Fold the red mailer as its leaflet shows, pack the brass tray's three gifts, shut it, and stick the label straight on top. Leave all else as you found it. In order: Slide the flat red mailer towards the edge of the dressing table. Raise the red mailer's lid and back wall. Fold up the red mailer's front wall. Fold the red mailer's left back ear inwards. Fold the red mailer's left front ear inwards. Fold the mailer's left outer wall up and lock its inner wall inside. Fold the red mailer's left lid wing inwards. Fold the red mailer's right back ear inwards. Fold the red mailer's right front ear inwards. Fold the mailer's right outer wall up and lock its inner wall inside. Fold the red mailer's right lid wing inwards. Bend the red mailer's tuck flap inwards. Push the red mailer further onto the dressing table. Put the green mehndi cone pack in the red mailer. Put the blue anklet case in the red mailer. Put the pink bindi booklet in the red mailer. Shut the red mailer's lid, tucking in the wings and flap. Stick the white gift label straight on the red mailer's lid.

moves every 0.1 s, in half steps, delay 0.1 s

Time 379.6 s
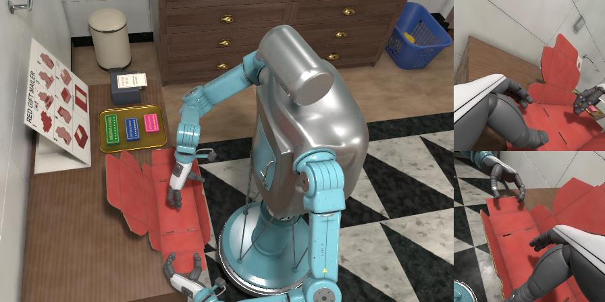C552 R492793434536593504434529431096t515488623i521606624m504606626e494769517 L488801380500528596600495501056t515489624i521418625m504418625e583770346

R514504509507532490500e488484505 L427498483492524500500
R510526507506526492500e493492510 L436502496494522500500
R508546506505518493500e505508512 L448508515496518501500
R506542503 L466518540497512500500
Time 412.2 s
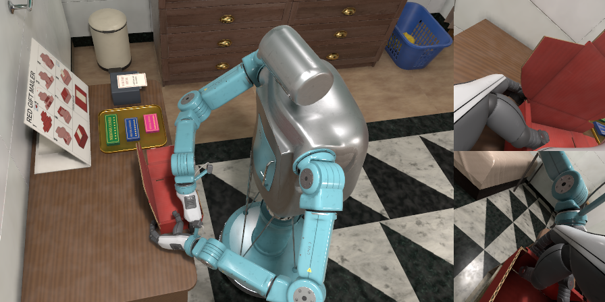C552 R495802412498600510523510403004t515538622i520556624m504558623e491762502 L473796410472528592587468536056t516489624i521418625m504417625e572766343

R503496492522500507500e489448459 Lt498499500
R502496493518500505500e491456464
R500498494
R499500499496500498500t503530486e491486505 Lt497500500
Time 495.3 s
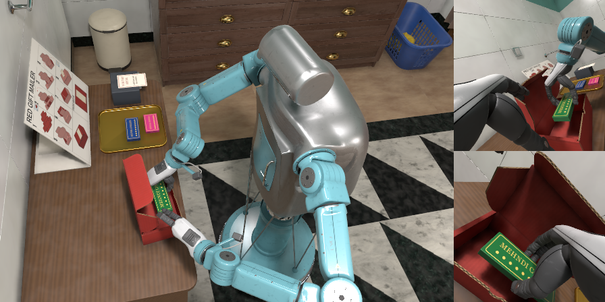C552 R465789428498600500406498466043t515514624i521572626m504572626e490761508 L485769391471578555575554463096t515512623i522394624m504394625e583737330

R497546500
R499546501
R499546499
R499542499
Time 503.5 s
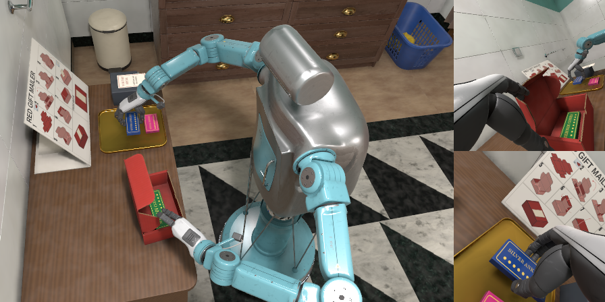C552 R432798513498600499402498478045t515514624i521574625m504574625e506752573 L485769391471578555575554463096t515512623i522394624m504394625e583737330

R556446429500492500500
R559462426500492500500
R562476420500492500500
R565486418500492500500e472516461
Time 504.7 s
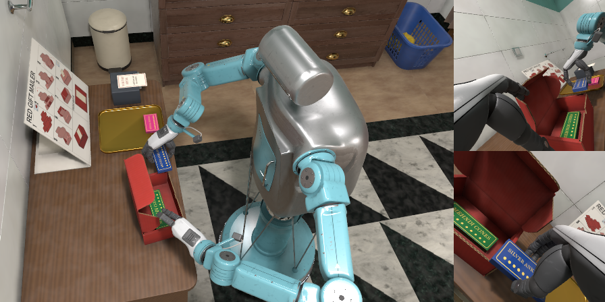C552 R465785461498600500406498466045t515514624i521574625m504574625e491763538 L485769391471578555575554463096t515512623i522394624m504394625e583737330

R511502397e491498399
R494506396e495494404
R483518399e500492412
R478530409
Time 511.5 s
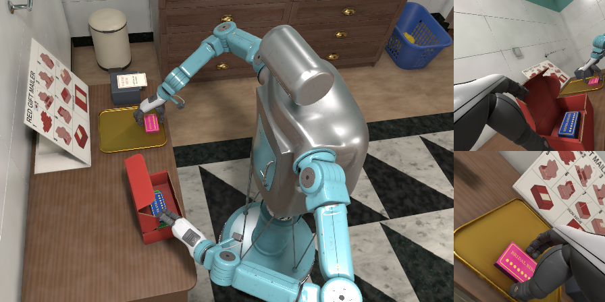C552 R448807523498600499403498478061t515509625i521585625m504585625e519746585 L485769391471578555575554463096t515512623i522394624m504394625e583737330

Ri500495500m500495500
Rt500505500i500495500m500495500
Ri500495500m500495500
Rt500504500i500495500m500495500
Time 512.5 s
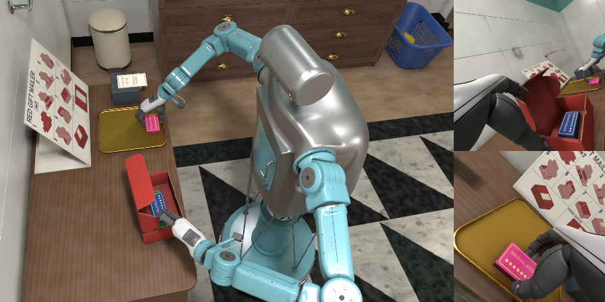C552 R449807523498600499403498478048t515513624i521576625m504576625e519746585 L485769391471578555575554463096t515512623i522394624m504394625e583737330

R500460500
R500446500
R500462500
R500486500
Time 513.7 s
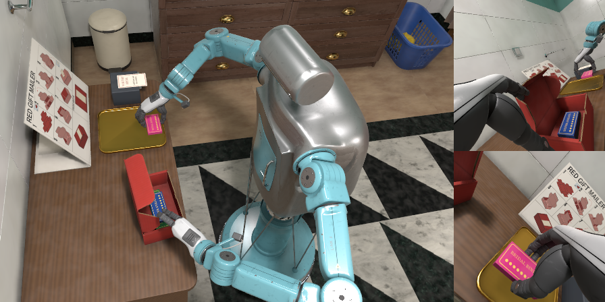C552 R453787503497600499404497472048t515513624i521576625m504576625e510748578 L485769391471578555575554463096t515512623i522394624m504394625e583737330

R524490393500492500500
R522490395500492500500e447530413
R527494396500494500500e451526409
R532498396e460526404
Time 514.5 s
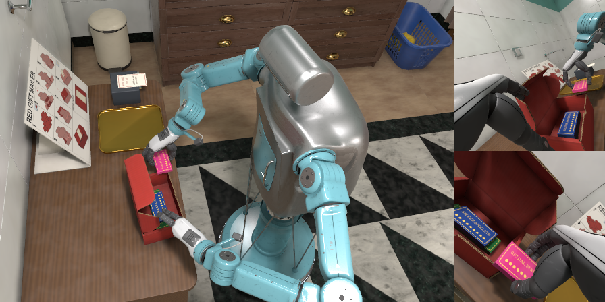C552 R466785458497600499406497466048t515513624i521576625m504576625e491762539 L485769391471578555575554463096t515512623i522394624m504394625e583737330

R512504396e493500398
R494506396e495494401
R483518399e501492409
R478532409
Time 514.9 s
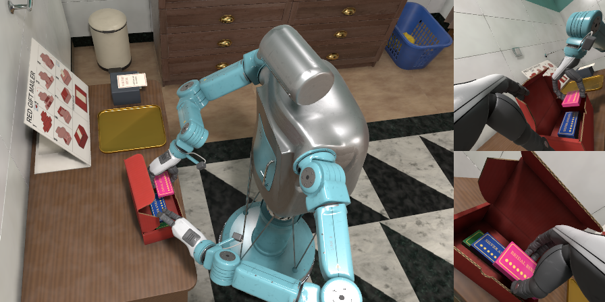C552 R468787436498600500406498467048t515513624i521576625m504576625e489763517 L485769391471578555575554463096t515512623i522394624m504394625e583737330

R484548441
R492558477
R496546498
R500526503
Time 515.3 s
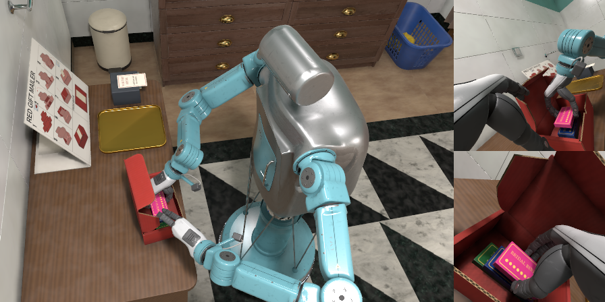C552 R465797425498600500406498466048t515513624i521576625m504576625e492764506 L485769391471578555575554463096t515512623i522394624m504394625e583737330

R500516503
R500514500
R499508501
hold
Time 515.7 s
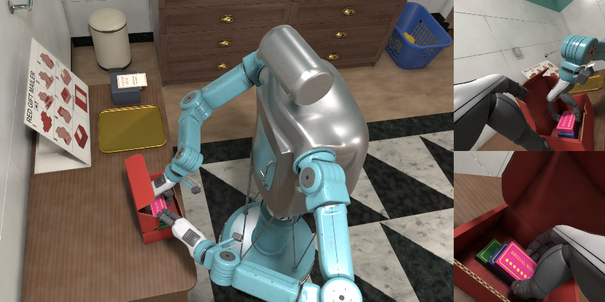C552 R465800426497600499406497466048t515513624i521576625m504576625e493766507 L485769391471578555575554463096t515512623i522394624m504394625e583737330

hold
Rt500509499i500495499m500497499 Lt500498501i500502501m500503500
Rt500503500i500498500m500499500 Lt500492501i500508501m500508500
Rt500499500i500501500m500501500 Lt500489501i500511501m500512500
Rt500499500i500501500m500501500 Lt500488500i500513500m500512500
Rt500498500i500502500m500502500 Lt500488500i500511500m500512500
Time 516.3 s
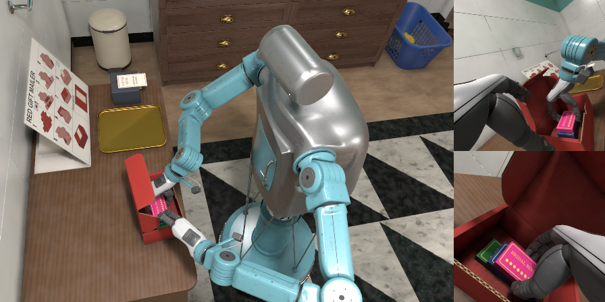C552 R465800426497600499406497466050t515512624i521576625m504577625e493766507 L485769391471578555575554463087t515504624i521403626m504402625e583737330

Rt500498500i500502500m500503500 Li500505500m500507500
Rt500496500i500504500m500504500 Lt500489500i499506500
Rt500498500i500505500m500505500 Lt500497500i500502500m500502500
Rt500501500 Lt500495500i500503500m500502500
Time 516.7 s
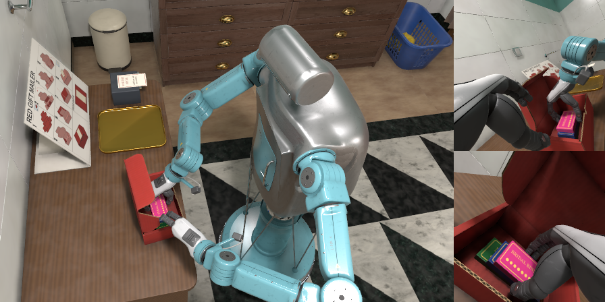C552 R465800426497600499406497466055t515510624i521579625m504580625e493766507 L485769391471578555575554463064t515492624i521413625m504412625e583737330

Rt500501500 Lt501484498i500510499m500507499
Rt500501500 Lt499500500i500501500m500501500
Lt499505500i500499500m500501500
hold
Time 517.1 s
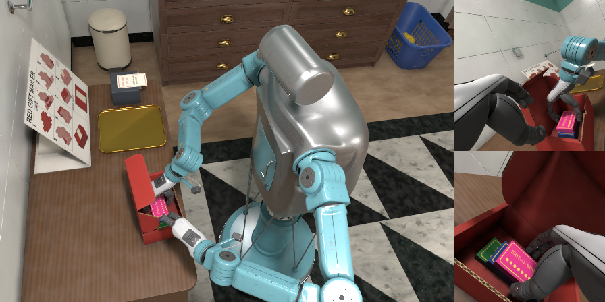C552 R465800426497600499406497466059t515510624i521583625m504583625e493766507 L485769391471578555575554463047t516481624i521420625m504417625e583737330

Li500499500
R500498500
R500484500
R503468503
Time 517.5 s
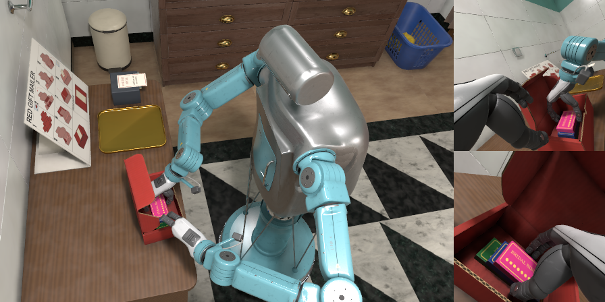C552 R465800426497600499406497466059t515510624i521583625m504583625e493766507 L485769391471578555575554463058t515489624i521417625m504416625e583737330

R509448519
R515438540e481480529
R519448567
R517470588
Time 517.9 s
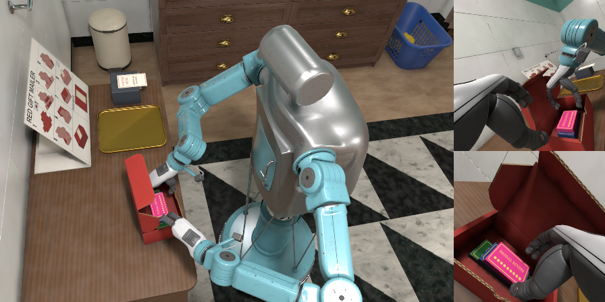C552 R467789432497600499406497466059t515510624i521583625m504583625e490763510 L485769391471578555575554463058t515489624i521417625m504416625e583737330

R513488600
R506494598499498499500
R496486575492488500500
R485472549483478502500
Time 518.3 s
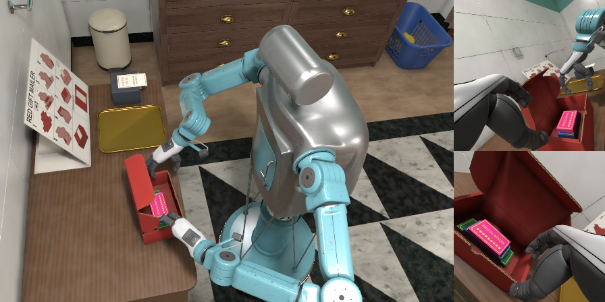C552 R469785452497600497407496465059t515510624i521583625m504583625e490764528 L485769391471578555575554463058t515489624i521417625m504416625e583737330

R480462535480474505500
R480460532479472503500 L499500499
R480462532479472503500e520474583 L489494500
R479462533477472505500 L477490499501498499500
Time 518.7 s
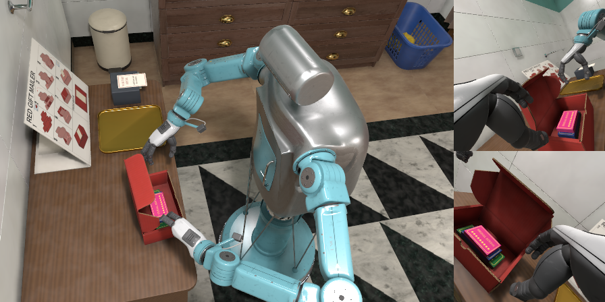C552 R465777459496598481415487448059t515510624i521583625m504583625e493761546 L485769391471578555575554463058t515489624i521417625m504416625e583737330

R478462529476472503500 L472486499500496497500
R479464525476474503500 L472486499500496497500
R480468513477474505500 L473486500500496497500
R479472503477472505500 L473488498
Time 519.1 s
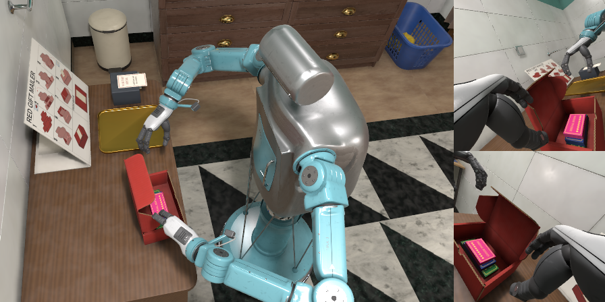C552 R461769464499593464428475435059t515510624i521583625m504583625e498756562 L479766390471578555577553465058t515489624i521417625m504416625e578739330

R479474498476472503500 L473486498501496499500
R480474496476474503500 L472486499501496499500
R482474498477474505500 L472486499500496497500
R479474495477474505500 L472486499500496497500
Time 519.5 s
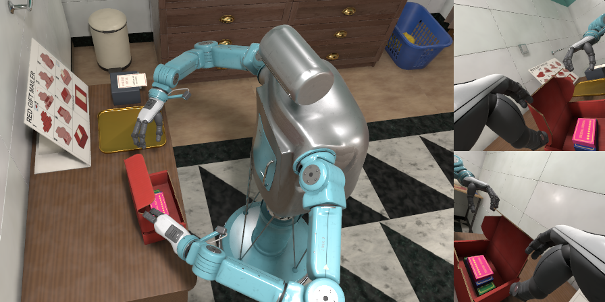C552 R457763463505586449443461428059t515510624i521583625m504583625e500754565 L473763390471578555579552467058t515489624i521417625m504416625e573741331

R469480488481476504500 L473488498501496499500e477496502
R456486476484482504500 L473488498501496499500e477496502
R439492458491490503500 L472486499500496497500
R433500448 L473488500499496499500
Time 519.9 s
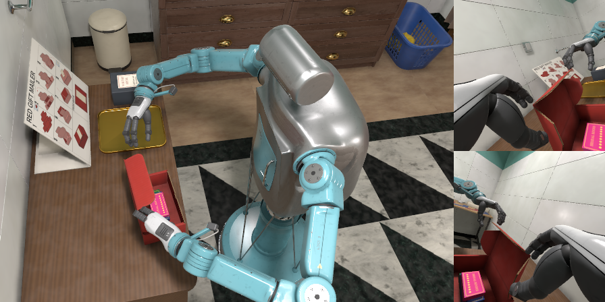C552 R449759459511579440455450426059t515510624i521583625m504583625e497756560 L467760390471579555581551470058t515489624i521417625m504416625e568741332

R455502463 L485492498
hold
R499500501 L501498501
hold
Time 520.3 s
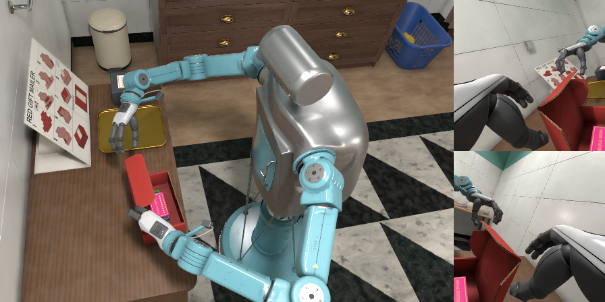C552 R441759453512579440456450426059t515510624i521583625m504583625e491756549 L464759390470579554581550471058t515489624i521417625m504416625e565741332

R500500497 L497502503
R506502480499500501500 L494504520501500501500
R514504465 L489506538
R516508458 L486506543
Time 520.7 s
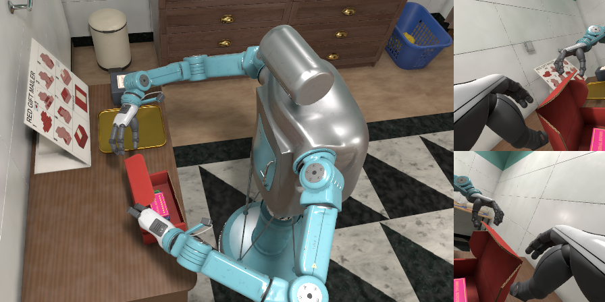C552 R442759450511579439456449426059t515510624i521583625m504583625e491757548 L463759392470579554581551471058t515489624i521417625m504416625e564741333

R514510462 L486508541
R511510468 L489510532499498501500
R508514473 L491512525
R506516480t499501500 L492514518
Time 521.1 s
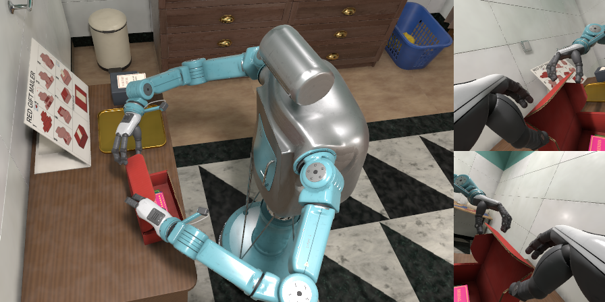C552 R445761443511579439456449426059t516510624i521583625m504583625e490758544 L461761400469579553581551471058t515490624i521417625m504416625e559743334

R505516487500500503500 L495516513
R507514496497500506500 L503514509500500503500
R510512502497500508500e509508513 L510512505498500510500
R521512508494500520500e520514528 L522512507494500520500t501500501
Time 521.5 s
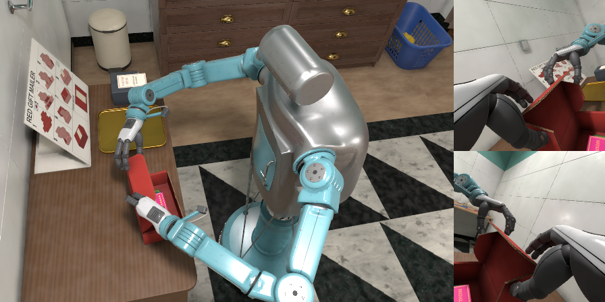C552 R446764441509578438458447426059t515510624i521583625m504583625e491760543 L460764403468578553580553471058t515490624i521417625m504416625e557745335

R533512513489500529500 L532514511489500529500
R541516514487500533500 L538514514487500533500
R539518513487498533500 L538516514487500533500
R536520513487498533500t501501500i499498500 L536520516487500533500t500498500i500502500m500501500
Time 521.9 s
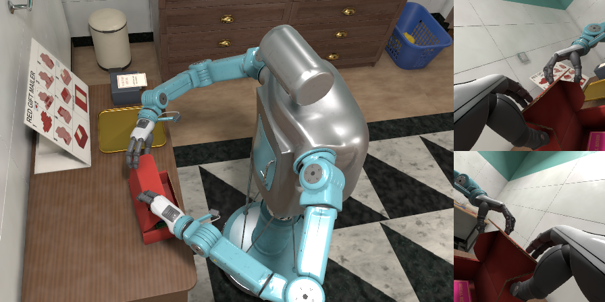C552 R452766443493573433470434431059t515510624i521585625m504583625e497764550 L466766405451573547567566467059t515490625i521416625m504416625e564746334

R535522511489500535500 L535522514487500533500t500494499i500505500m500502500
R535526511489500535500 L533524513487500533500
R534528510487500533500i500497500 L533528513489500535500t501495500i500506500m500503500
R531530510487500533500 L532530511487500536500t501495500i500506500m500503500
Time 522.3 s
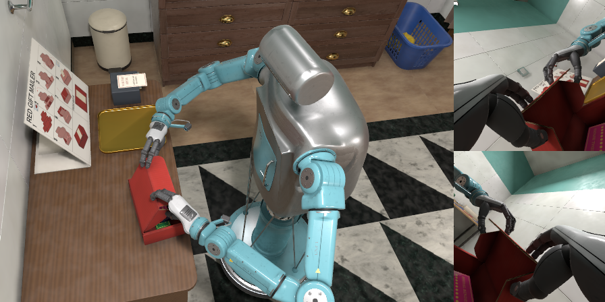C552 R459770445476563426489423438059t515510624i521585625m504583625e507771556 L473770408434563541549577460054t515487624i521417625m504418625e575757337

R529532508489500535500 L528532510486500535500t501497500
R527534508489500535500 L525534509487500533500t500499500i500504500
R525536509487500533500 L524536508487500533500
R524538508487500533500 L522538507487498533500t500501500i500503500
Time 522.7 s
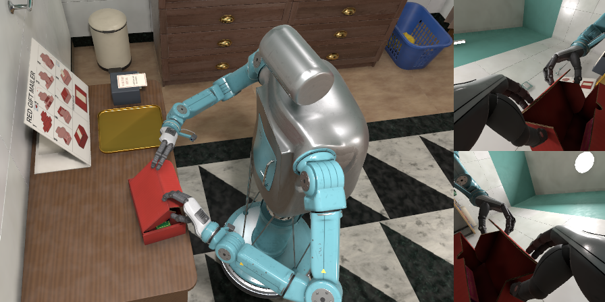C552 R465776447462548421510417445059t515510624i521584625m504583625e522783553 L479776410420547536528583452051t515485624i521418625m505421625e584766343

R520536506489500532500i501497501 L520536506488498531500m500499500
R511522503492500521500 L511524503492500518500i500502500
R503510500t502501500
L499502501499500501500
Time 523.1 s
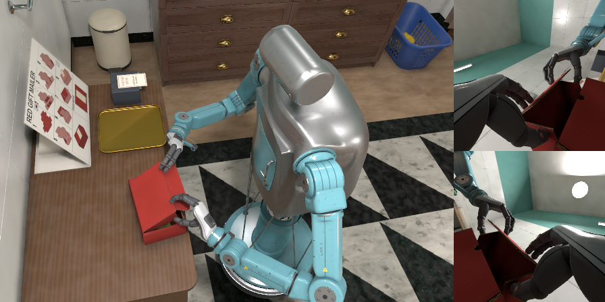C552 R468781449454534418525416451059t515510624i521583626m504583625e536792544 L482781411412534533513584447053t515487624i521418626m505420625e588772348

L499500501500500500500
L500498497t501500500i500501500
Rt501502500i500498499 L505488482t501500500
Rt501502501 L507476466500500497500t500501500i500499500
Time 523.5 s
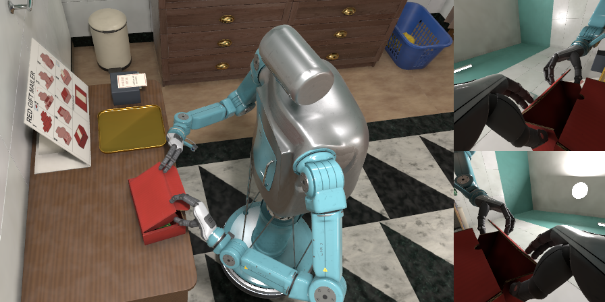C552 R468781449454534418525416451059t515510624i521583626m504583625e537793543 L482781410412534533513583446054t515487624i521418626m505420625e588771348

L494466462501498486500i500498500m500498500
L476462465500496473500t500504500i500495500m500495500
L470470479496494466500t500509500i500490500m500490500
L470484495493494463500t500514500i500486500m500486500
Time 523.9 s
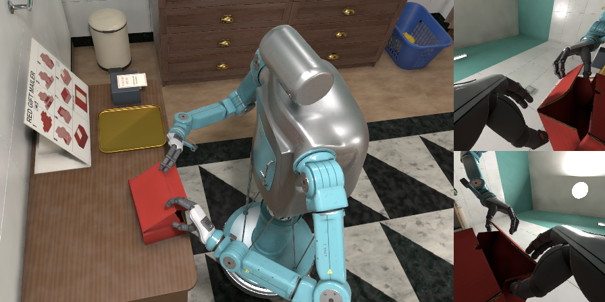C552 R468781449454534418525417451058t516511625i521583625m504583625e537792543 L480774403417546531525581446059t515490624i521414626m504416625e588763341

R500500500t500501499 L473494503491494464500t500513500i500489500m500487500
Ri499498500 L472494505489492464500
L473494503489492464500
L473496503490492463500
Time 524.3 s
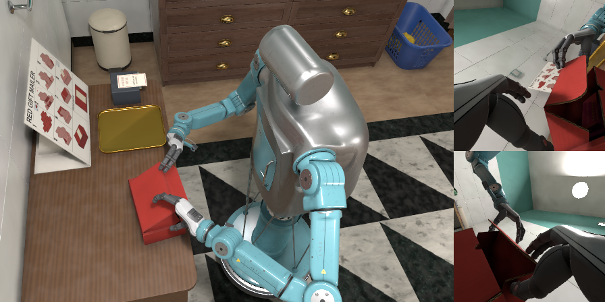C552 R468781449454534418525417451058t515511624i521583625m504583625e537792543 L474773403431569522548567443087t515504625i521401626m504402625e579757337

L473496503490492463500
Rt501500500 L472496505489494464500
Ri501498500 L470496503489494464500
L472498502490492463500
